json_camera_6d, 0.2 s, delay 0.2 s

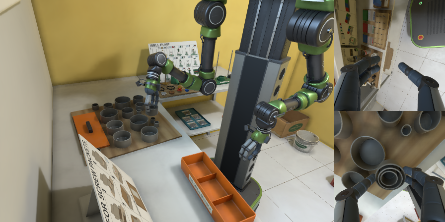R -80 -22 1103, -4 86 51, 32 -48 82, 57, tips 0 -36 145, 12 37 147, -12 39 147. L 371 213 993, -43 87 25, 75 19 63, 40, tips 0 29 145, 12 -28 147, -12 -28 147. Base. Camera 1450, 4 -86 -51
{"right": {"position": [-0.080, -0.022, 1.103], "rotation": [-0.947, -0.199, 0.252, 0.318, -0.477, 0.820], "gripper": 0.057, "thumb": [0.000, -0.036, 0.145], "index": [0.012, 0.037, 0.147], "middle": [-0.012, 0.039, 0.147]}, "left": {"position": [0.371, 0.213, 0.993], "rotation": [-0.500, -0.455, 0.737, 0.753, 0.193, 0.629], "gripper": 0.040, "thumb": [0.000, 0.029, 0.145], "index": [0.012, -0.028, 0.147], "middle": [-0.012, -0.028, 0.147]}, "base": [0.000, 0.000, 0.000]}

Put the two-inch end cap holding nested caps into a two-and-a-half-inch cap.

{"right": {"position": [-0.083, 0.030, 1.014], "rotation": [-0.930, -0.218, 0.296, 0.366, -0.459, 0.810], "gripper": 0.042, "thumb": [0.000, -0.013, 0.139], "index": [0.012, 0.018, 0.143], "middle": [-0.012, 0.018, 0.143]}, "left": {"position": [0.371, 0.213, 0.993], "rotation": [-0.499, -0.456, 0.737, 0.752, 0.194, 0.630], "gripper": 0.039, "thumb": [0.000, 0.029, 0.145], "index": [0.012, -0.028, 0.147], "middle": [-0.012, -0.028, 0.147]}, "base": [0.000, 0.000, 0.000]}
